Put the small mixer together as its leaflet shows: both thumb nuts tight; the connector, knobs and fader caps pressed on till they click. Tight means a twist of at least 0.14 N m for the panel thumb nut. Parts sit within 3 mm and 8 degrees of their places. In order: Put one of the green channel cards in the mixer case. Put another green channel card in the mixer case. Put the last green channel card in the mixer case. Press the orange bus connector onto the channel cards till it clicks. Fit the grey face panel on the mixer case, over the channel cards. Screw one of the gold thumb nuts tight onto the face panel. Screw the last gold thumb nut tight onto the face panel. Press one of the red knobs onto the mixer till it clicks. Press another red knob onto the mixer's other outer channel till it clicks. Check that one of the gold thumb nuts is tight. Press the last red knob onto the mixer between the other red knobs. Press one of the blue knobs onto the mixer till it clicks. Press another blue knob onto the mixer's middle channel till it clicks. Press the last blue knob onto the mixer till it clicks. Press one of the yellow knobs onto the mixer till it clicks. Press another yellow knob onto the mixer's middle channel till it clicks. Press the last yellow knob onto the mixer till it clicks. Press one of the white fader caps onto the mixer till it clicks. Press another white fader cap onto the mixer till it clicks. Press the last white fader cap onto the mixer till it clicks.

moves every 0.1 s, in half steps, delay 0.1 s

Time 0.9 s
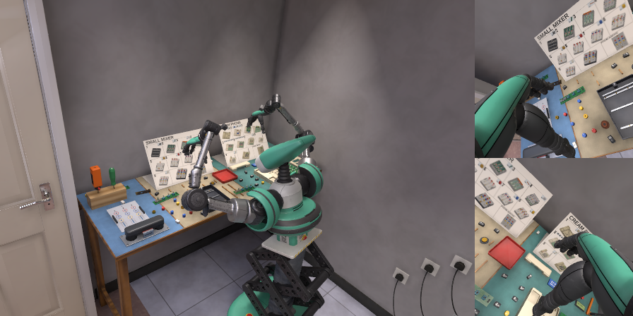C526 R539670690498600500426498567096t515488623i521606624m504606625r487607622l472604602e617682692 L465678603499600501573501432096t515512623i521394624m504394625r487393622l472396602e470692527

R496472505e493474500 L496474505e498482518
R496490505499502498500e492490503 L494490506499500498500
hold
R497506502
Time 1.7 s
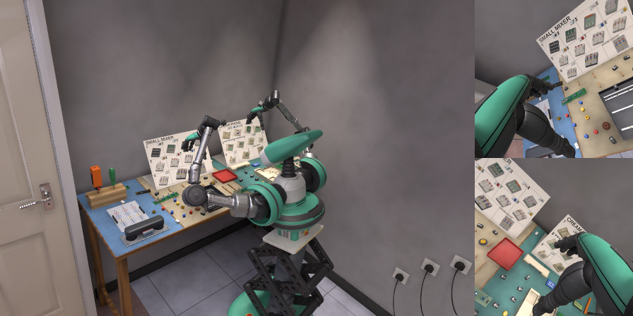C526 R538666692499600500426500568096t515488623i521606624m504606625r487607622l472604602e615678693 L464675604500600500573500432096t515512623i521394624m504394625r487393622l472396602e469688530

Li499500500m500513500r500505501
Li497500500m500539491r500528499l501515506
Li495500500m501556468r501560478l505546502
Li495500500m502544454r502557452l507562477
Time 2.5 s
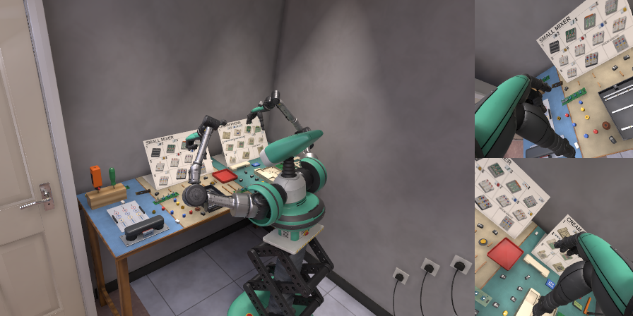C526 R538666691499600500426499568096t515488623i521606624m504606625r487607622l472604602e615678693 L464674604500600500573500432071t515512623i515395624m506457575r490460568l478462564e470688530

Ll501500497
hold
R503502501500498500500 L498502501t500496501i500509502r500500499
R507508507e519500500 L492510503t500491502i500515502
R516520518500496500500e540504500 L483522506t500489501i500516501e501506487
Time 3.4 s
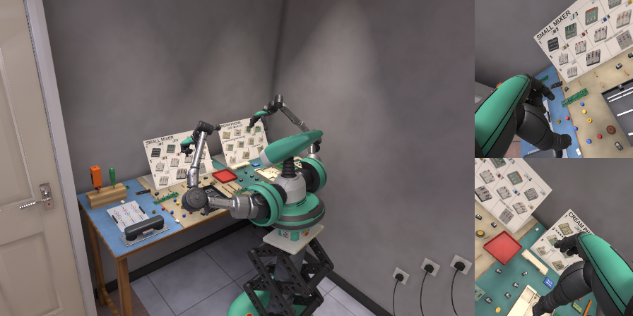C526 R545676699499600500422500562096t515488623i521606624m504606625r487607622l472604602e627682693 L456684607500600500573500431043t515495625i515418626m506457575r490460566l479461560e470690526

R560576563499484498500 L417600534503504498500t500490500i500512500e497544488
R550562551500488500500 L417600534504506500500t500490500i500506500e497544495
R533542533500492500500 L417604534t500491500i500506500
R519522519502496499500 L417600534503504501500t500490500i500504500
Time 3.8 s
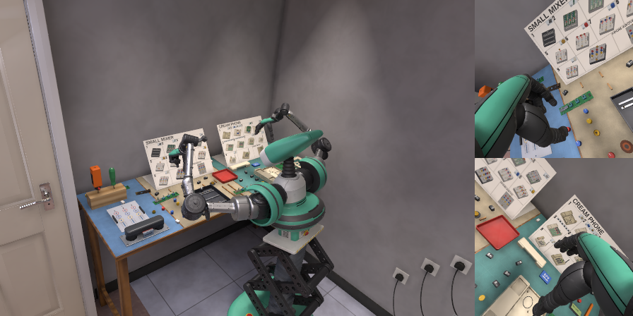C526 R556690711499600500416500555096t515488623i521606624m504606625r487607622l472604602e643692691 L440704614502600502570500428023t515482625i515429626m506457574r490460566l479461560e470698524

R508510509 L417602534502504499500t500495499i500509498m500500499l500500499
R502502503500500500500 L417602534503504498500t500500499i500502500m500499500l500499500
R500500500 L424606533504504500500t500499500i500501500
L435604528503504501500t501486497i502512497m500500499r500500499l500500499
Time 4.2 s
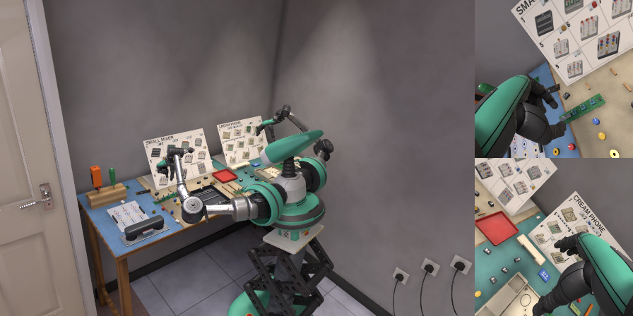C526 R558692713500600500415500553096t515488623i521606624m504606625r487607622l472604602e646694690 L424724621504600503568499426015t515476624i515435625m506456574r490460566l479461560e468705527

L454596518t500498500i500499500m500500501r500500501l500501500
L473582510501502502500t499501501m500500501e500522504
L489558505m500500501r500500501
L496534500
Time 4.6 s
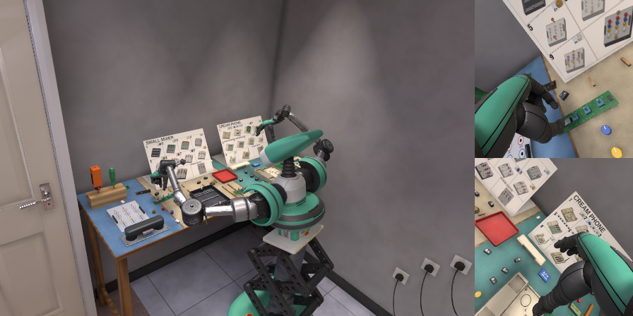C526 R558692713500600500416500554096t515488623i521606624m504606625r487607622l472604602e646694690 L416742625504600503566500425011t515472624i516435625m506456575r490460567l478461560e468711531

L500514500
L502504499
hold
hold
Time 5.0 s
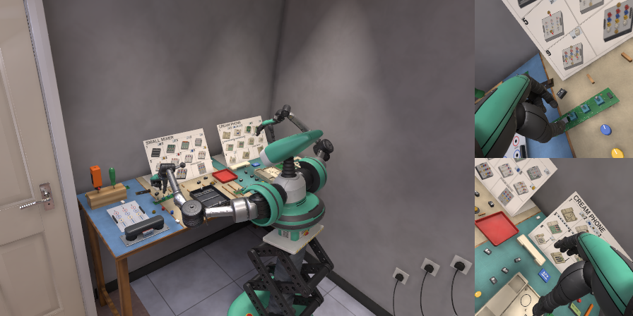C526 R558692713500600500416500554096t515488623i521606624m504606625r487607622l472604602e646694690 L416745625504600504566500425013t515473625i516434625m506456575r490460567l478461560e468712530

L501502502
L501508502
L503518505
L503528505502500499500
L504536507
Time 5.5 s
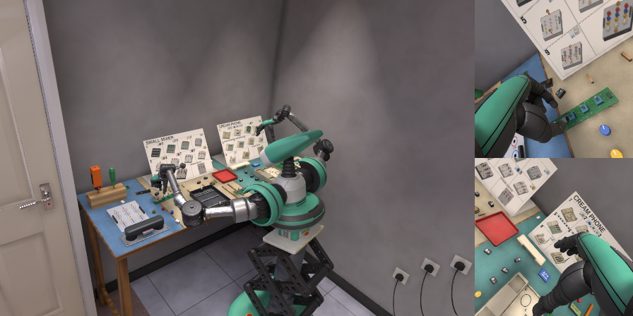C526 R558692713500600500416500554096t515488623i521606624m504606625r487607622l472604602e646694690 L416747626504600504566500425013t515473625i516434625m506456575r490460567l478461560e468713531

L502542506
L503540505
L501534502
L503524501
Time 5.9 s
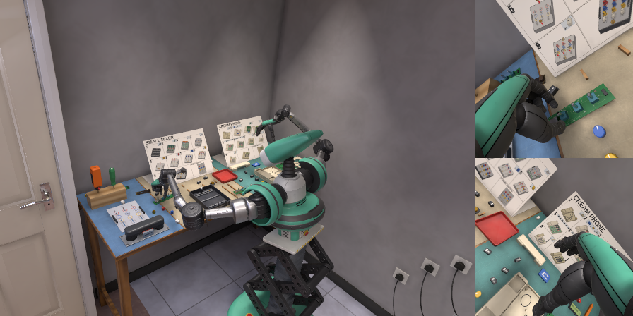C526 R558692713500600500416500554096t515488623i521606624m504606625r487607622l472604602e646694690 L416755627504600504566500425013t515473625i516434625m506456575r490460567l478461560e469716531

L500514500
L500506500
hold
hold
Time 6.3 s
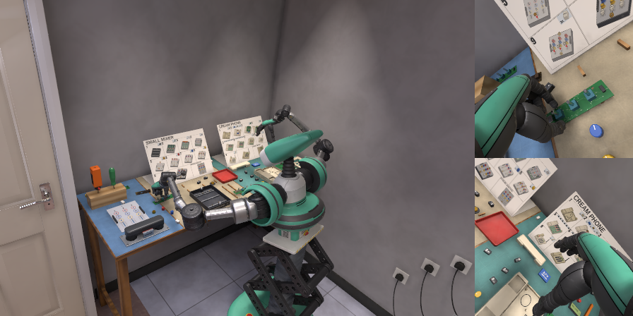C526 R558692713500600500416500554096t515488623i521606624m504606625r487607622l472604602e646694690 L417759627504600505566500425013t515473625i516434625m506456575r490460567l478461560e469717531

hold
Lt501493500i500505500
hold
Lt500493500i500505500
Lt499494500i500505500
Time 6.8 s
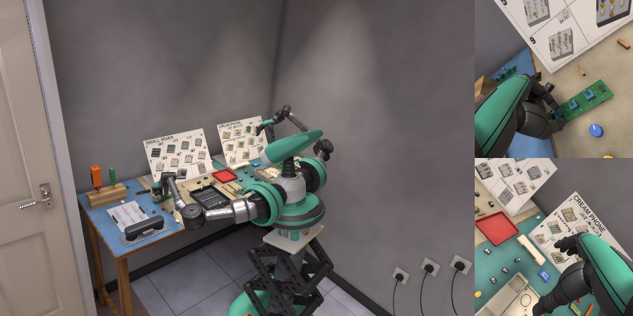C526 R558692713500600500416500554096t515488623i521606624m504606625r487607622l472604602e646694690 L417759627504600504566500425005t516467625i516438625m506456575r490460567l478462560e469717531

Lt499494500i500505500
Lt500496499i500504499
Lt501490496i501510496m500500498r500500498l500499498
Lt502484494i503516494m500500497r500500497l501500497
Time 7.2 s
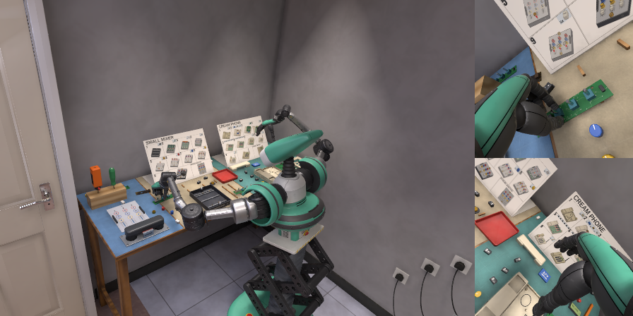C526 R558692713500600500416500554096t515488623i521606624m504606625r487607622l472604602e646694690 L417759627504600504566501425002t515465625i515440626m506456575r490460566l478461560e469717531

L500492500t502482493i503517494m500500497r500500497l501499497
L500480500t502482493i503517494m500500497r500500497l501499497
L510462501500496500500m500500497r500500497
L524442501500486500500t502483494m500500497r500500497l500500498
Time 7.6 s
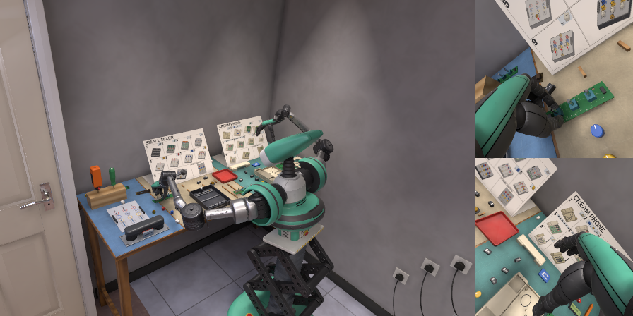C526 R558692713500600500416500554096t515488623i521606624m504606625r487607622l472604602e646694690 L417757627504600504566500425001t515464624i516440626m506456571r490460562l479460556e469716531

L554440503497464499500m500500497r500500497l500500498e497472492
L594460506497440499500e498480497
L625482509496420500500m500500497r500499497l500499498
L637494509496412500500
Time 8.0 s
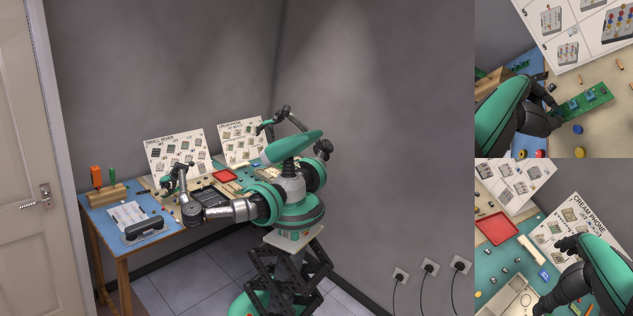C526 R558692713500600500416500554096t515488623i521606624m504606625r487607622l472604602e646694690 L430747628503600504585500448001t515464624i516441626m506456567r490460559l479460553e468712529

L638496511497410502500m500500497l500499498
L638498511496410500500m500500497r499499499e496500605
L634498511494414499500e499456613
L622498512495422496500e506398608
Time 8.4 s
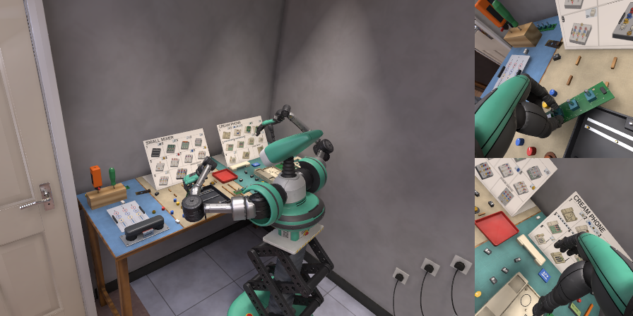C526 R558692713500600500416500554096t515488623i521606624m504606625r487607622l472604602e646694690 L457747629500600504600500507001t515464624i516441626m506456564r490459557l478459551e467714543

L609498506493428497500m500499499r500499499l500499500e517374596
L597504502493434497500e529394589
L585510502496442498500e534428578
L559518502496460498500e525462553
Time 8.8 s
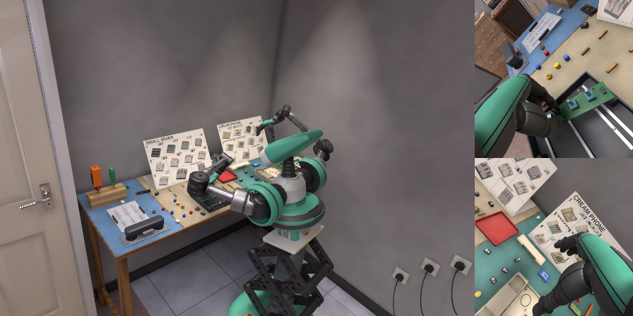C526 R558692713500600500416500554096t515488623i521606624m504606625r487607622l472604602e646694690 L478748630499600501585500553001t515464624i516441626m506455563r490458556l478458551e470694562

L532520501498480497500e514484529
L510518501498492497500e505496511
hold
hold
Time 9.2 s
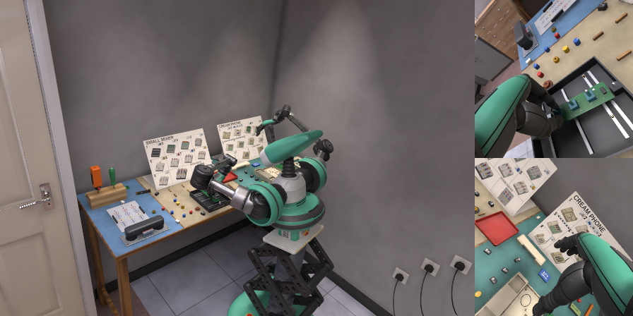C526 R558692713500600500416500554096t515488623i521606624m504606625r487607622l472604602e646694690 L484751630500600500577500564001t515464624i516441626m506455563r490458556l478458551e473689569

L502498499
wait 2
L505502504502496506500e509488513
L510504508503492512500e516474521
L512506507502494511500e517476522
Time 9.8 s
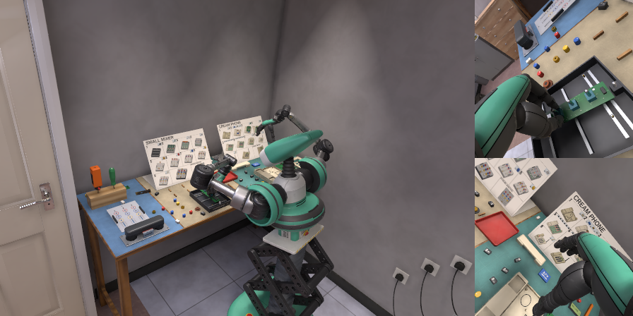C526 R558692713500600500416500554096t515488623i521606624m504606625r487607622l472604602e646694690 L484751630499600500576500565001t515464624i516441626m506455563r490458556l478458551e474688570

L507510503e510484512
L500510500e505490504
L497508499e506490506
L500502500e507484503
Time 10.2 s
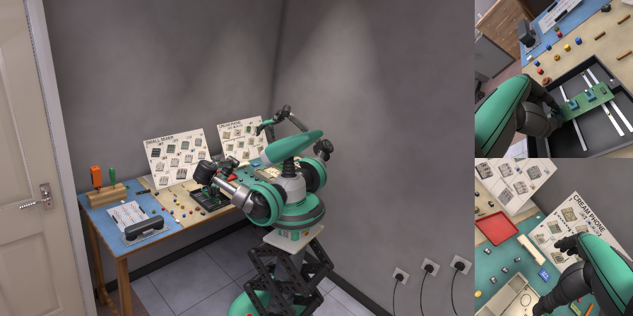C526 R558692713500600500416500554096t515488623i521606624m504606625r487607622l472604602e646694690 L485754631494600501574504567001t515464624i516441626m506455563r490458556l478458551e476684573

L501504497e507484503
L501504497e504486502
L500504496e507488503
L501504497t504483494i503518493r500499499e506488501
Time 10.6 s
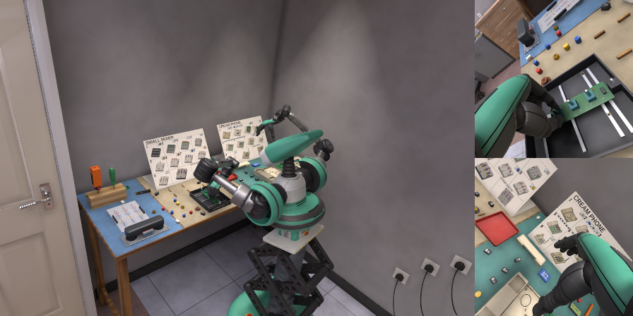C526 R558692713500600500416500554096t515488623i521606624m504606625r487607622l472604602e647694689 L485755631494600501574504567001t515464624i516441626m506455563r490458556l478458551e478681574

L502504499e509486506
L500506500e508488505
L501504502e508488505
L500508500e505494504
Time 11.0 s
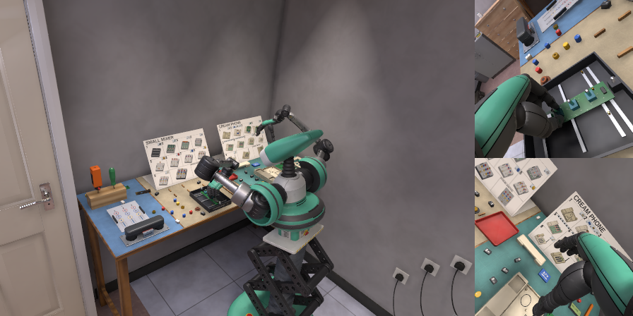C526 R558692713500600500416500554096t515488623i521606624m504606625r487607622l472604602e646694690 L485756631494600501574503567001t516464624i516441626m506455562r490457556l478458551e479678574

L499504503
hold
hold
hold
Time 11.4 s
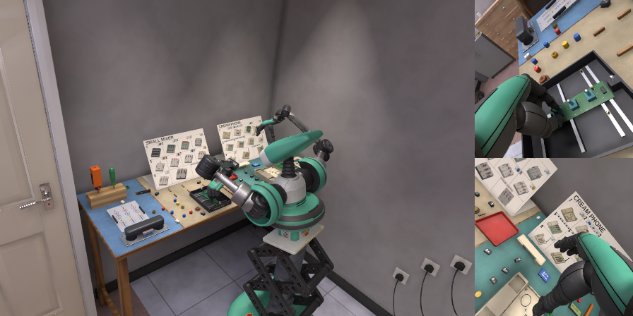C526 R558692712500600500416500554096t515488623i521606624m504606625r487607622l472604602e646694690 L485757631494600501574503567001t516464624i516441626m506455563r490457556l478458551e480678575

L500502500t502487496i502513495
Lt501496499i501505499
Lt500501500i500499500
Lt500501500i500499500
Lt500502500i499499500
Lt500503500i499498500
Lt500508500i499495499m500500502r500501501l500501501
Lt500509500i499494499r500501502l500500503
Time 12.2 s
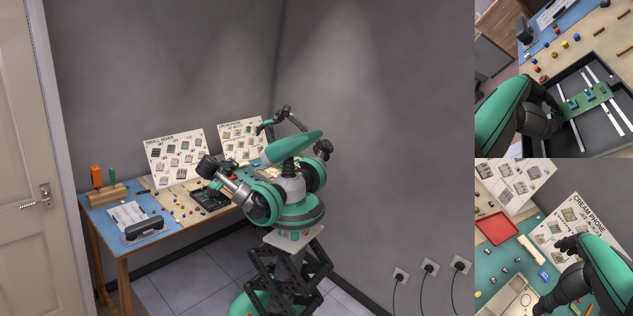C526 R558692713500600500416500554096t515488623i521606624m504606625r487607622l472604602e646694690 L485757631495600501574503567005t515466624i516437626m506455563r490457556l478458551e480678575

Lt500506500i499494500m500501505r500502506l500501504
Lt500502500i500498500m500502508r500501504l501502506
Li500501500m500500505r500503504l501502504
L500498500t500499500i500502500m500499504r500502503l500500502
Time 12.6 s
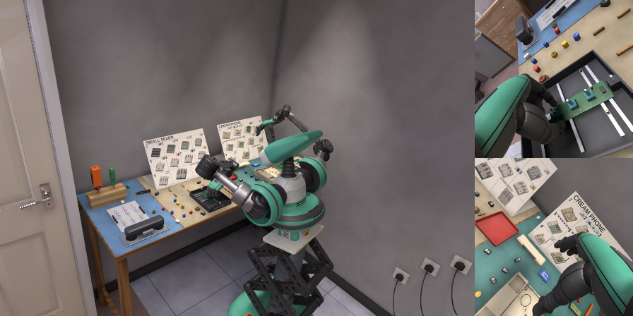C526 R558692713500600500416500554096t515488623i521606624m504606625r487607622l472604602e646694690 L485757631495600501574503567014t515474624i515431625m506457570r490459561l478460557e480678575

L500496500i500502500m500500502r500501503l500500502
L500488500m500500502
L503478501m500500502l501501502
L513460508500512500500r500499501l501501501e511470495
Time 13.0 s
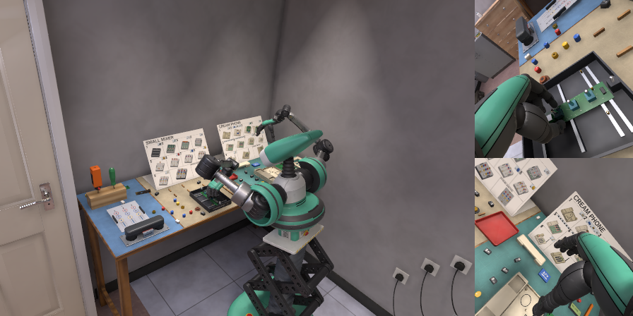C526 R558692713500600500416500554096t515488623i521606624m504606625r487607622l472604602e646694690 L485756631494600501574503567013t515473624i515433625m506456572r490461564l478460559e480678575

L528448518499528498500r500499501e526450500
L552454536499554498500m500500501r500499501e532452508
L572476549496574498500e528472518
L581492559495588496500r500500501e524484523
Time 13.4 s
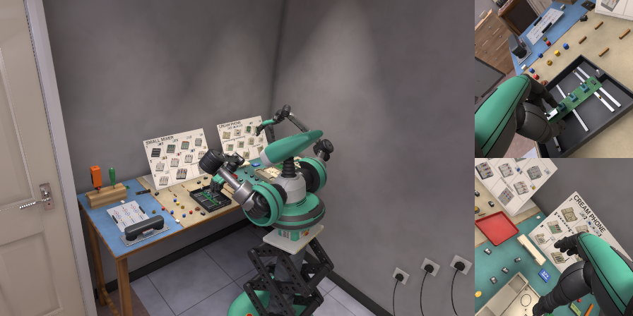C526 R558692713500600500416500554096t515488623i521606624m504606625r487607622l472604602e646694690 L492747636496600501589503546013t515473624i515433625m507456574r490460565l479461560e484670575

L585498562495590496500e515500523
L587498560496592498500e510508522
L589500559494592499500e509508521
L585498562496590500500e513502520
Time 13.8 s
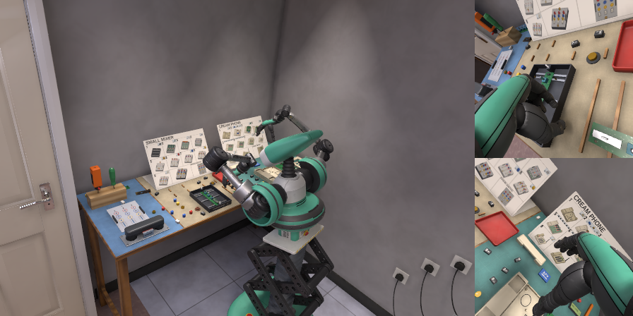C526 R558692713500600500416500554096t515488623i521606624m504606625r487607622l472604602e646694690 L509747648498600499599502484013t515473624i515433625m507456574r490460566l479461560e488669580

L584500560496588500500e513504520
L571498551496576500500e507506515
L559498540498562501500e505506511
L540500529500544500500e503506508
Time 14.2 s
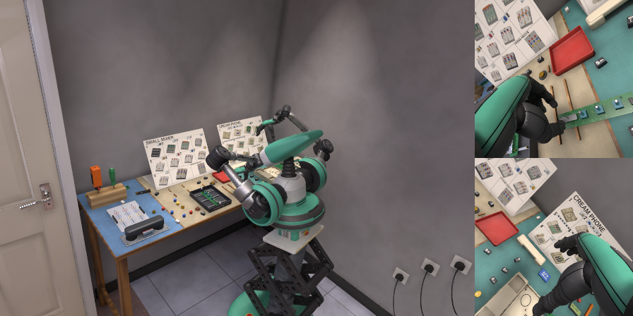C526 R558692713500600500416500554096t515488623i521606624m504606625r487607622l472604602e646694690 L525747659495600496575500434013t515473624i515433625m507456574r490460566l479461560e491670584

L525500517500528500500
L511498510
L504500502502504499500
L500500500
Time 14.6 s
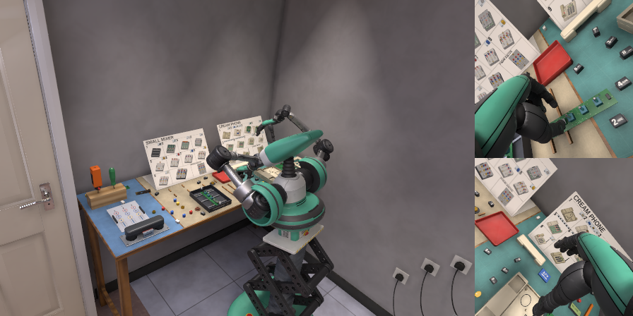C526 R558692713500600500416500554096t515488623i521606624m504606625r487607622l472604602e646694690 L530747662494600496562501422013t515473624i515433625m507456574r490460566l479461560e491670586

hold
hold
L500506500
L499512498497500499500
L497526499
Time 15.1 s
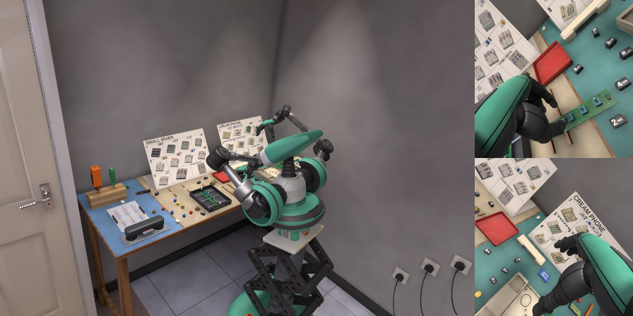C526 R558692713500600500416500554096t515488623i521606624m504606625r487607622l472604602e646694690 L530747662495600497562501422013t515473624i515433625m507456574r490460566l479461560e491671586

L497536499498498501500
L497542499498498501500
L499542498
L500532500
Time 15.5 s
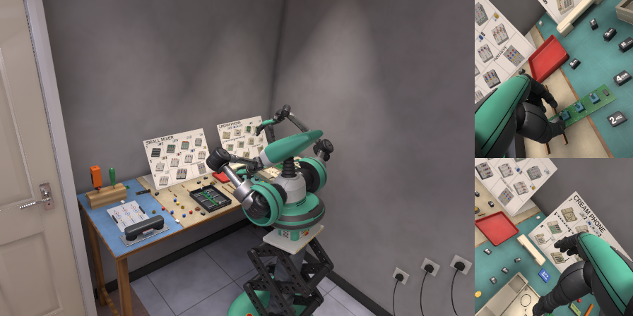C526 R558692713500600500416500554096t515488623i521606624m504606625r487607622l472604602e646694690 L529754662494600495563499422013t515473624i515433625m507456574r490460566l479461560e491674588

L500520500e504504507
L500508500
hold
hold
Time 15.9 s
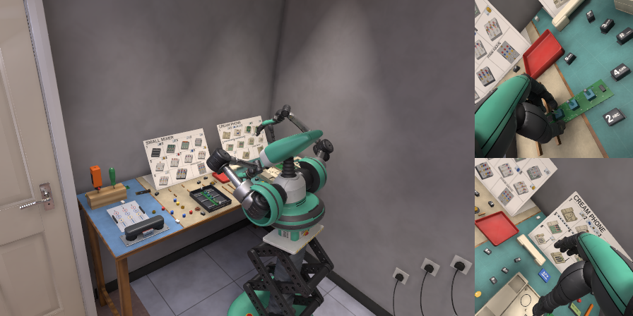C526 R558692713500600500416500554096t515488623i521606624m504606625r487607622l472604602e646694690 L529759662494600495563499422013t515473624i515433625m507456574r490460566l479461560e491676590

hold
Lt500496500i500504500
hold
Lt500496500i500505500
Lt500496500i501505500
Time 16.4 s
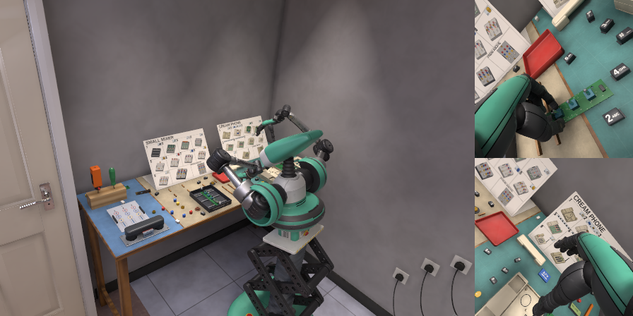C526 R558692713500600500416500554096t515488623i521606624m504606625r487607622l472604602e646694690 L529759662494600495563499422008t515469624i515437625m507456574r490460566l479461560e491676590

Lt500496500i501505500
Lt500496500i501505500
Lt500498499i500503499
Lt500492497i501509497m500500498r500500498l500500498
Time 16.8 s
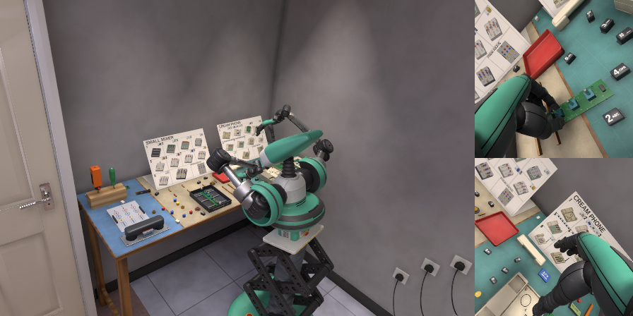C526 R558692713500600500416500554096t515488623i521606624m504606625r487607622l472604602e646694690 L529759662494600495563499422003t515467625i516441626m507456574r490460566l479461560e491676590

Lt501486495i502514494m500500497r500500497
Lt502483494i503516494m500500497r500500497l501500497
L500494500m500500497r500500497
L500484500m500500497r500500497l501499497
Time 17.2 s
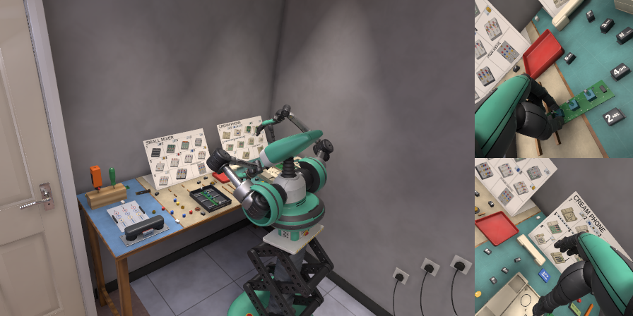C526 R558692713500600500416500554096t515488623i521606624m504606625r487607622l472604602e646694690 L529759662494600495563499422001t515466624i517442625m507456571r490460563l479461557e491676590

L495466496500494500500m500500497r500500497
L485448488502482499500m500500497r500500497l500500498
L469446477502460499500m500500497r500500497l500500498
L449464466501436497500e499478484
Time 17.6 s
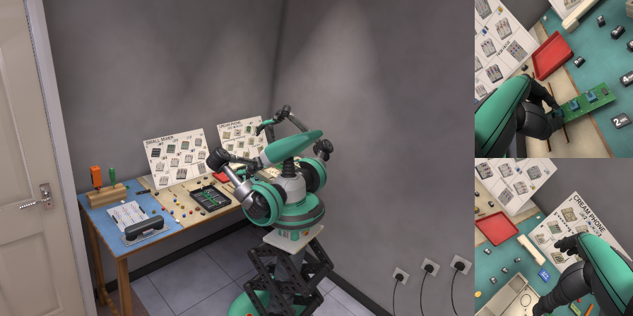C526 R558692713500600500416500554096t515488623i521606624m504606625r487607622l472604602e646694690 L527751661495600495569500428001t515465624i517442625m507456567r490460559l479460554e491673587

L436482456501418497500m500500497r500499498l500499498e501486490
L428494451503410498500e496494491
L427500450503406501500e493502493
R500498500 L425500451503406501500t502485495m500499498r499499499l500499499e491506494
